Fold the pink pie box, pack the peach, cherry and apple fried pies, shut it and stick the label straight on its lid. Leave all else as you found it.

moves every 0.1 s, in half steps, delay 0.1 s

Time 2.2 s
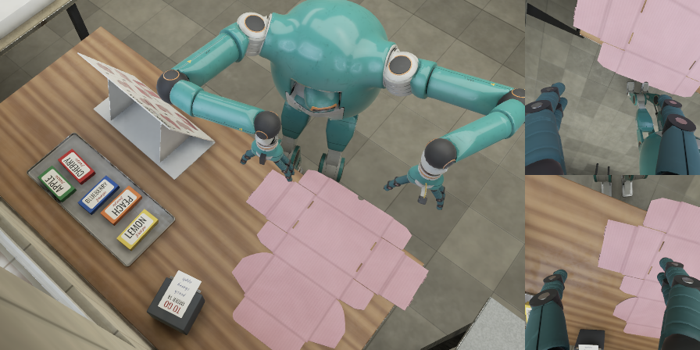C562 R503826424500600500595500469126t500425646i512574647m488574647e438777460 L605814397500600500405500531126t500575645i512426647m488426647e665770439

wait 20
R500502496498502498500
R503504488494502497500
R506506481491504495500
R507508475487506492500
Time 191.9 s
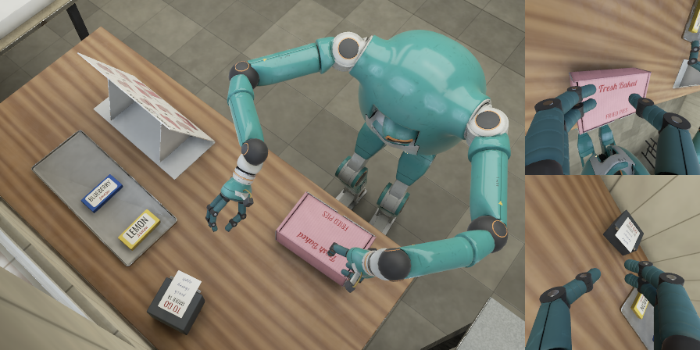C562 R471827377460561432427433483034t500474645i512525647m488525647e485804490 L552818351461587531431450552045t500532645i512469646m488469647e640792360

R453518460511452560500
R456516462511454556500
R472510478506470535500
R491504493500490512500
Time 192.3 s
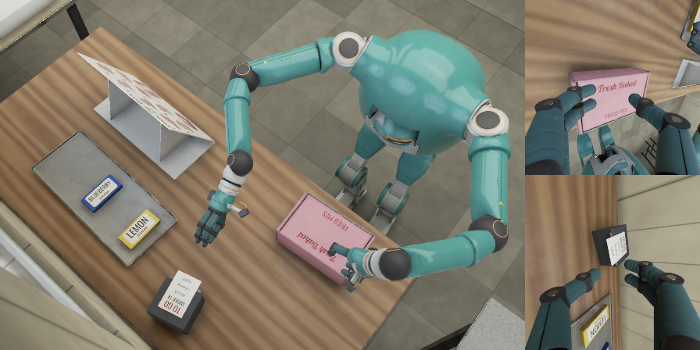C562 R461830368461548421473413459034t500474645i512525647m488525647e485804488 L552818351460586531431450552045t500532645i512469646m488469647e640792360

L500500500
hold
R500500500500500500500
hold
L500498502
L502498502
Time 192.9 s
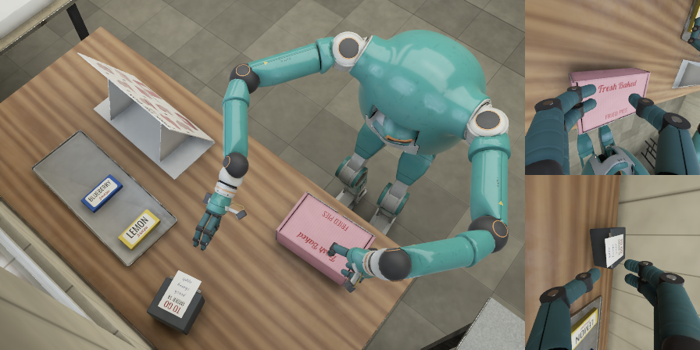C562 R460831367462546420480411458034t500474645i512525647m488525647e485805488 L552818351460587531431450552045t500532645i512469646m488469647e640792360

L502498502
hold
hold
R487522476
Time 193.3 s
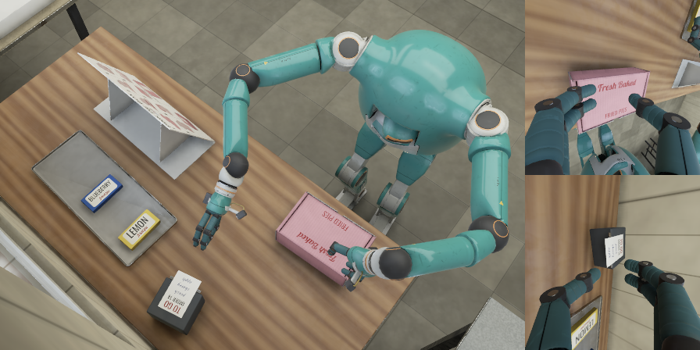C562 R460830367462546420480411458034t500474645i512525647m488525647e485805488 L552818351460587531431450552045t500532645i512469646m488469647e640792360

R474542450
R471550440
R473544444
R477538455
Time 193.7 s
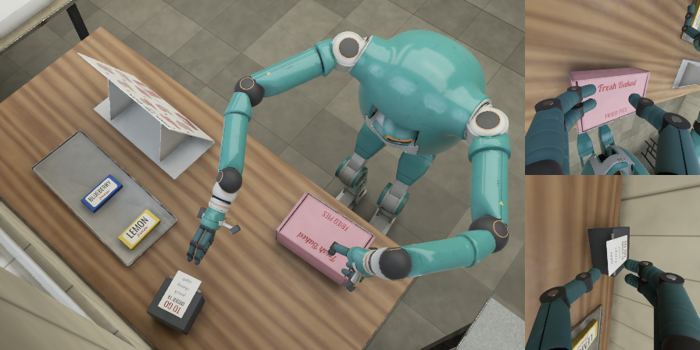C562 R455839357463547420480412458034t500474645i512525647m488525647e489808479 L552818351460587531431450552045t500532645i512469646m488469647e640792360

R481528461
R482524466
R486520468
R492512481
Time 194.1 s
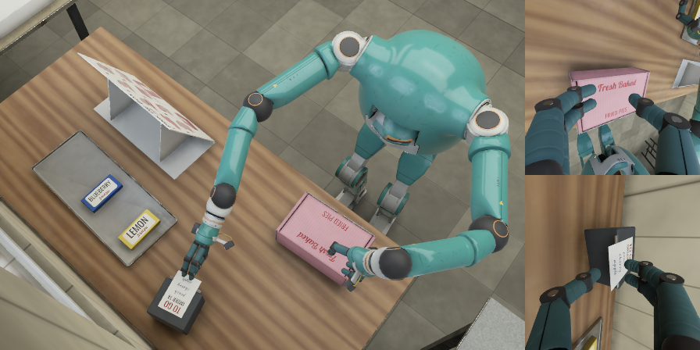C562 R451845348463546420480411458034t500474645i512525647m488525647e495810467 L552818351460587531431450552045t500532645i512469646m488469647e640792360

hold
hold
hold
R494502497t500504500i500496500m500496500
